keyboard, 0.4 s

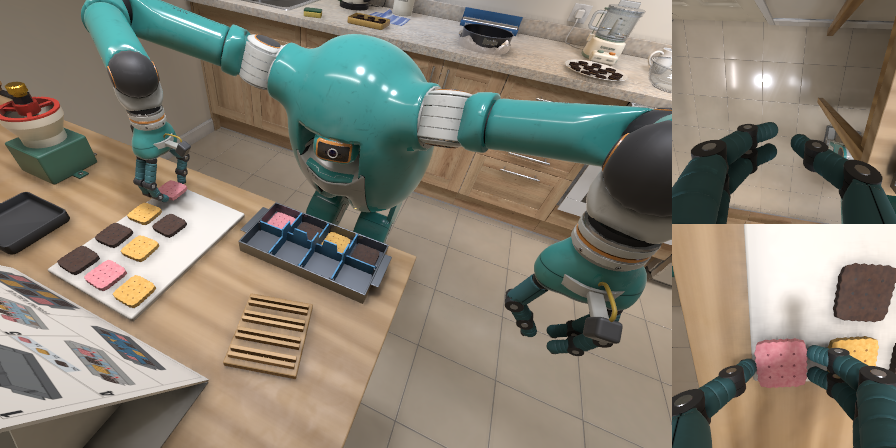R -319 470 576, 0 100 0, -38 -1 -93, 48, tips 0 -35 146, 12 30 147, -12 30 147. L 287 359 205, 11 99 -4, -91 11 41, 12, tips 0 15 145, 12 -14 146, -12 -14 146. Base. Camera 510, 6 69 72, 100 -8 0

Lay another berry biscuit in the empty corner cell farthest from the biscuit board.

R> d60 r28 s30 q13 x17 thumb 0 10 -2 index 0 -2 -1 middle 0 -8 -3
